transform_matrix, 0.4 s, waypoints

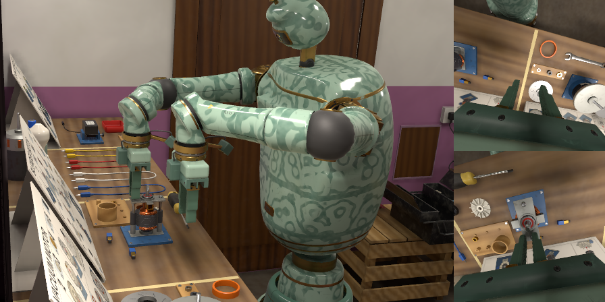R 516 -10 118, 1 0 -100, 0 100 0, 12. L 462 248 170, 0 1 -100, 0 100 1, 41. Base. Camera 831 1397 682, -35 -89 -30, -94 34 7
right matrix: -1.000 0.001 0.008 0.516 0.001 1.000 0.004 -0.010 -0.008 0.004 -1.000 0.118; gripper: 0.012
left matrix: -1.000 -0.001 -0.001 0.462 -0.001 1.000 0.007 0.248 0.001 0.007 -1.000 0.170; gripper: 0.041
base: 0.000 0.000 0.000

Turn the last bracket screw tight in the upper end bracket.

right matrix: -1.000 0.005 0.004 0.522 0.005 1.000 0.000 0.005 -0.004 0.000 -1.000 0.117
left matrix: -1.000 -0.001 -0.002 0.462 -0.001 1.000 0.008 0.247 0.002 0.008 -1.000 0.170
base: 0.000 0.000 -0.002
